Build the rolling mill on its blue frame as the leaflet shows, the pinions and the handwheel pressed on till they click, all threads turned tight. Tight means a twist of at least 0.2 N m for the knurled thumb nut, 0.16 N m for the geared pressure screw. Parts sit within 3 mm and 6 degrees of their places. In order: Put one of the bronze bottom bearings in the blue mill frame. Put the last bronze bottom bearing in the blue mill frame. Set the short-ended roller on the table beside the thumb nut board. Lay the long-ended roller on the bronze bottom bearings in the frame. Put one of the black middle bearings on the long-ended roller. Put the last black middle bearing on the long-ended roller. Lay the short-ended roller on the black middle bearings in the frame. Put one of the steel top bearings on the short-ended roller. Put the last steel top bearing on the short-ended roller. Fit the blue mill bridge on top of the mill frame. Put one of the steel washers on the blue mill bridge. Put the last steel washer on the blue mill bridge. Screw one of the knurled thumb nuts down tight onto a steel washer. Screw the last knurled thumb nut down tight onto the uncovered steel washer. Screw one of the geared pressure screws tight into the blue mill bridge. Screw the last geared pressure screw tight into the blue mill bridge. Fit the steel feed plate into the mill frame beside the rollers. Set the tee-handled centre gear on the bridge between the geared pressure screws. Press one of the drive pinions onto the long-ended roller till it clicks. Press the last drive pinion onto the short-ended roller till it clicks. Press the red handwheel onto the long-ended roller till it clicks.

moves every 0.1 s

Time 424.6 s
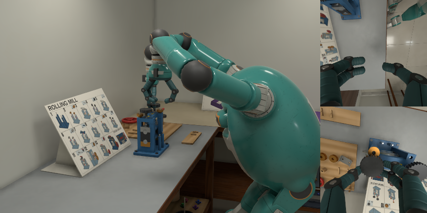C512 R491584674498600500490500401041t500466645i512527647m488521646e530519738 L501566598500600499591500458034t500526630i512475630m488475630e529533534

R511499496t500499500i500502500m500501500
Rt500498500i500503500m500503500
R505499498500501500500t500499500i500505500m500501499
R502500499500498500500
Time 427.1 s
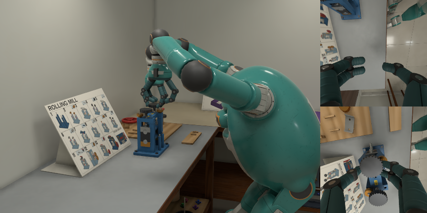C512 R494584673499600500589501455041t500465645i512525646m488521646e527525740 L501566598499600499591500458034t500526630i512475630m488475630e529533534

R502500501500512500500
R502500501501512500500
R502500501501512500500
R503500501500512500500
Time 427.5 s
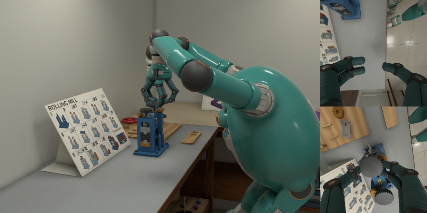C512 R493584673499600500580501440041t500465645i512525646m488521646e527524740 L501566598500600499591500458034t500526630i512475630m488475630e529533534

R503500501500512500500
R503500501501512499500
R503500501501512499500
R504500501500512500500
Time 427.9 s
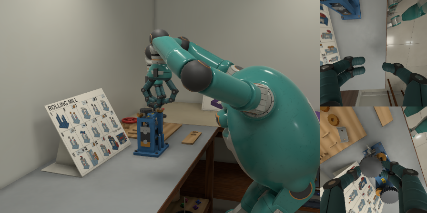C512 R493584673500600500569500428041t500464645i512524646m488521646e527524739 L501566598500600499591500458034t500526630i512475630m488475630e529533534

R504500501500509500500
R504500501501506500500
R504500501501505500500
R505500501500505499500
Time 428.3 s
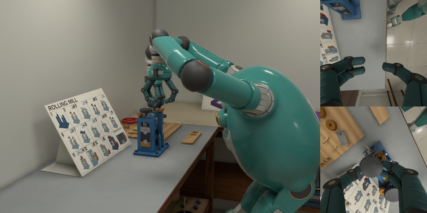C512 R493584673499600500561501421041t500464645i512524646m488521646e528523739 L501566598500600499591500458034t500526630i512475630m488475630e529533534

R505500501500505499500
R505500501501504499500
R505500501501504500500
R505500501500504500500
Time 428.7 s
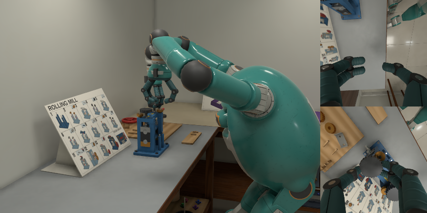C512 R493584673499600500556501417041t500464645i512524646m488520646e528523739 L501566598500600499591500458034t500526630i512475630m488475630e529533534

R505500501500504499500
R505500501501505499500
R505500501501505499500
R505500501501504499500
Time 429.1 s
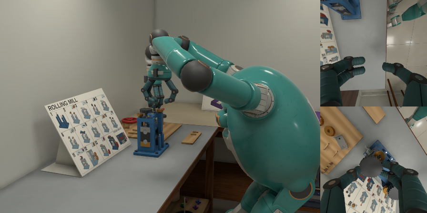C512 R493584673499600500551500414041t500464645i512524646m488521646e528523739 L501566598500600499591500458034t500526630i512475630m488475630e529533534

R505500501500504499500
R506500501500505500500
R506500501501505500500
R506500501501504499500
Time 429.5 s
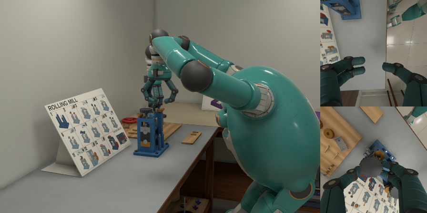C512 R493584673499600500546501411041t500464645i512524646m488521646e528523739 L501566598500600499591500458034t500526630i512475630m488475630e529533534

R506500501501504499500
R506500501500504499500
R506500501500504499500
R506500501501505499500e502496499
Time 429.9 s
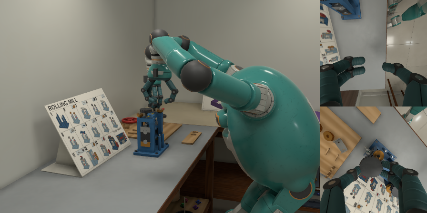C512 R493584673499600500542500409041t500464645i512524646m488521646e528522739 L501566598500600499591500458034t500526630i512475630m488475630e529533534

R506500500501505499500e502495498
R506500500501504499500
R506500501500504499500
R506500501500505500500
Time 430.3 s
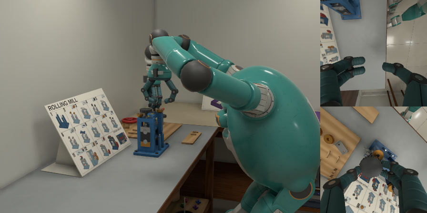C512 R492584673499600500536500407041t500464645i512524646m488521646e529521739 L501566598500600499591500458034t500526630i512475630m488475630e529533534

R507500500501508500500
R507500500501510499500
R507500500501508499500t500529491i500482494
R507500500501506499500
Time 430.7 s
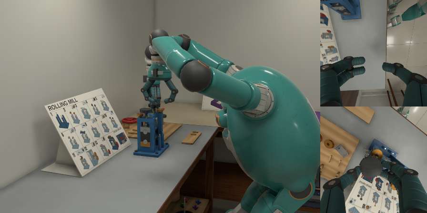C512 R492584673499600500525500403041t500464645i512524646m488521646e529521739 L501566598500600499591500458034t500526630i512475630m488475630e529533534

R507500500500505499500
R502499500500499500500
hold
hold
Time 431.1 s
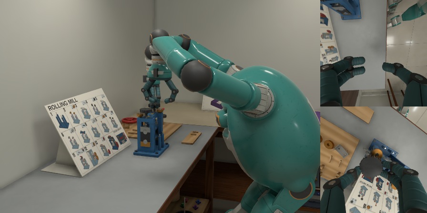C512 R492584674499600500525500403041t500465645i512525646m488521646e529521739 L501566598499600499591500458034t500526630i512475630m488475630e529533534

hold
hold
R501500500500500500500
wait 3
R500500500
hold
hold
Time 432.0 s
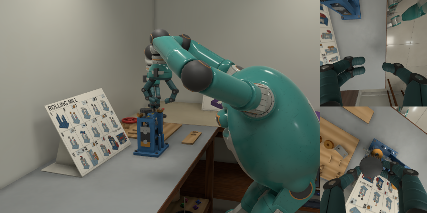C512 R492584674499600500524500403041t500465645i512525646m488521646e529521739 L501566598499600499591500458034t500526630i512475630m488475630e529533534

hold
R502499500t500523494i500485496m500485495
R503499500t500509499i500494499m500494499
Rt500499500i500501500m500501500
Rt500498500i500502500m500502500
Rt500497500i500503500m500503500
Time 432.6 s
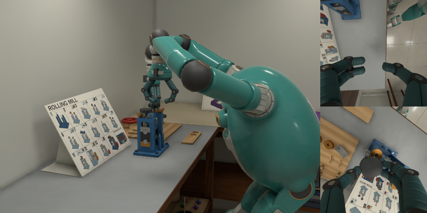C512 R492584674499600500524500403045t500462645i512526646m488523646e529521739 L501566598499600499591500458034t500526630i512475630m488475630e529533534

Rt500497500i500504500m500504500
hold
hold
R500500500500487500500t500501500i500505500m500507500
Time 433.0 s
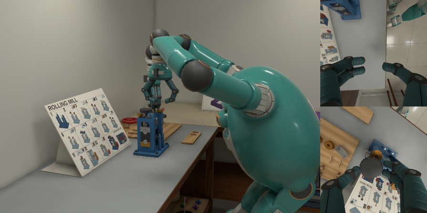C512 R493584674499600500525500403051t500460645i512530646m488526646e529521739 L501566598499600499591500458034t500526630i512475630m488475630e529533534

R500500501500475500500t500503500m500508500
R501500502500471500500t500504500i500504500
R501500501500471499500m500505500
R500500501500471499500
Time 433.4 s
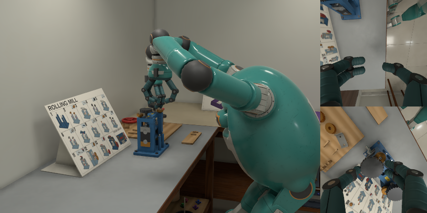C512 R493584674499600500561500421054t500463645i512534646m488534646e528523740 L501566598499600499591500458034t500526630i512475630m488475630e529533534

R500500501500471500500
R501500501500472500500
R501500501500475500500e500502502
R500500501500485500500
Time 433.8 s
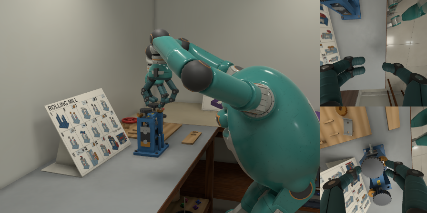C512 R493584674499600499588501453054t500463645i512534646m488535646e527526741 L501566598499600499591500458034t500526630i512475630m488475630e529533534

R500499501500495500500
hold
hold
Rt500504500i500496500m500496500
Rt500508500i500494500m500493500
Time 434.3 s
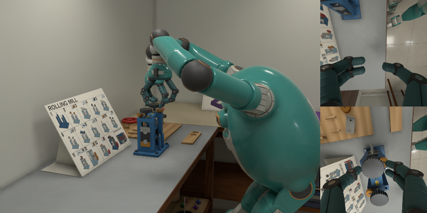C512 R493584675499600499590501457053t500464645i512534646m488535646e527526741 L501566598499600499591500458034t500526630i512475630m488475630e529533534

Rt500507499i500495500m500495500
Rt500516496i500489498m500489498
R501500499t500524492i500483496m500484496
Rt500526491i500482495m500483495
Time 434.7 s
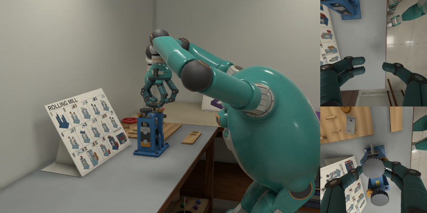C512 R493584675499600499590501456043t500469645i512529646m488528646e527526741 L501566598499600499591500458034t500526630i512475630m488475630e529533534

Rt500528490i500479494m500481494
R501499499500503500500
R501499499500506500500m500481495
R501499499500508500500
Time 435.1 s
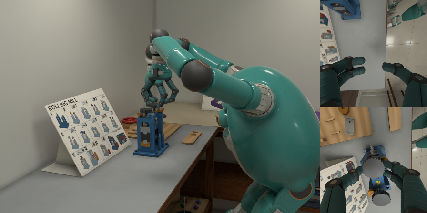C512 R493584675499600500588501453042t500469645i512528646m488528646e527525741 L501566598499600499591500458034t500526630i512475630m488475630e529533534

R501499499499508500500
R501499499499508500500
R501499499500508500500
R501499499500507500500
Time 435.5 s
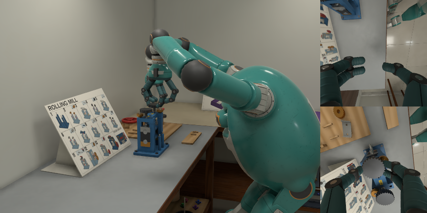C512 R493584675499600499582500442042t500469645i512528646m488527646e528525741 L501566598499600499591500458034t500526630i512475630m488475630e529533534

R501499499500505500500
R501499499500504500500
R501499499500503500500
R501499499500503500500
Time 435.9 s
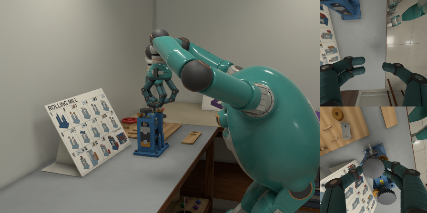C512 R493584675499600499579500439042t500469645i512528646m488527646e528525741 L501566598499600499591500458034t500526630i512475630m488475630e529533534

R500500500500500500500
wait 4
Rt500523494i500484496m500485496
Rt500509498i500494499m500494499
Rt500499500i500501500m500501500
Rt500498500i500502500m500502500
Rt500497500i500503500m500503500
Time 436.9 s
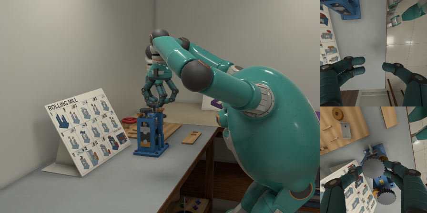C512 R493584675499600499580500439047t500466645i512530646m488530646e528525741 L501566598499600499591500458034t500526630i512475630m488475630e529533534

Rt500497500i500503500m500503500
hold
R500498500t500499500i500503500m500504500
R500490500
R500481501500498500500t500497500i500505500m500506500
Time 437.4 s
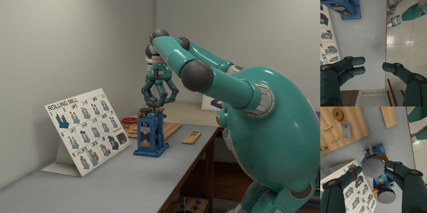C512 R493583675499600499579500439052t500464645i512533646m488533646e528524741 L501566598499600499591500458034t500526630i512475630m488475630e529533534

R500474505501489501500t500489500i500513500m500513500
R499472510502480502500t500488500i500513500
R498487516503474502500m500509500
R497507521503471502500
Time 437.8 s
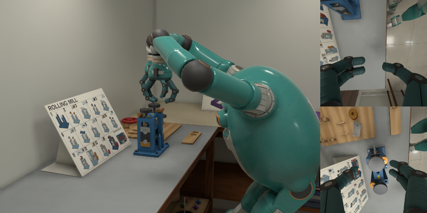C512 R493573679497600501593504462075t500453645i512545646m488545646e530522743 L501566598499600499591500458034t500526630i512475630m488475630e529533534

R497524528504471501500m500502500
R497533533504472501500
R496536535504473501500e512516525
R496536535504473501500
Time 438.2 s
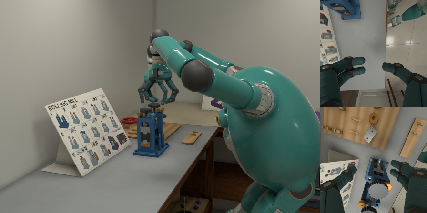C512 R491586693493600505600507505078t500452645i512547646m488546646e534530753 L501566598499600499591500458034t500526630i512475630m488475630e529533534

R496536535504472501500
R496536534505472500500
R497534529505472500500
R498532523505472500500
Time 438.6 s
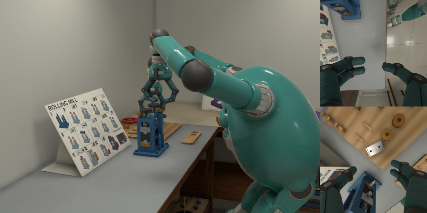C512 R489601707489599509589506546078t500452645i512547646m488547646e539538762 L501566598499600499591500458034t500526630i512475630m488475630e529533534

R498534518505476500500
R499536513504482500500e502510505
R499530507503487500500e500508503
R500520503502491500500
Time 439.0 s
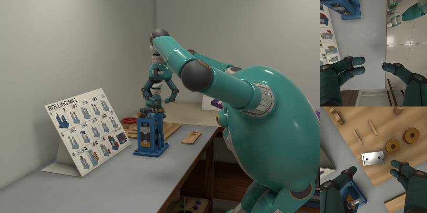C512 R488616714486598511571502570078t500452645i512547646m488547646e540543765 L501566598499600499591500458034t500526630i512475630m488475630e529533533

R500510500501495500500
R500502500
hold
hold
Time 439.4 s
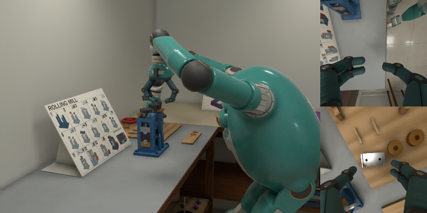C512 R488618714486598512568501573078t500452645i512547646m488547646e540544765 L501566598499600499591500458034t500526630i512475630m488475630e529533534

R499507501500499500500
R498513501
R498515501499499500500
R498514501499499500500
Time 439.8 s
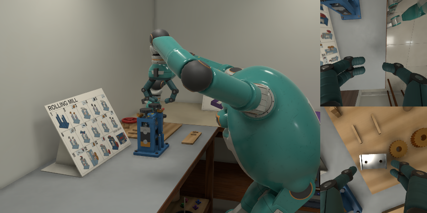C512 R487623714486598511567502574078t500452645i512547646m488547646e539546765 L501566598499600499591500458034t500526630i512475630m488475630e529533534

R499512502
R499509501
R499506500
hold
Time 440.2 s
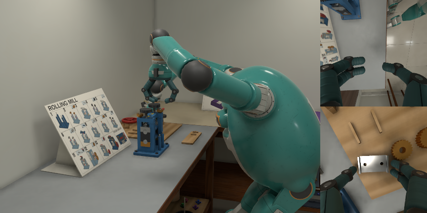C512 R487627714486598511566502575078t500452645i512547646m488547646e538548765 L501566598499600499591500458034t500526630i512475630m488475630e529533534

hold
Rt500505500i500495500m500495500
Rt500512500i500488500m500488500
Rt500506500i500495500m500496500
Ri500498500m500498500
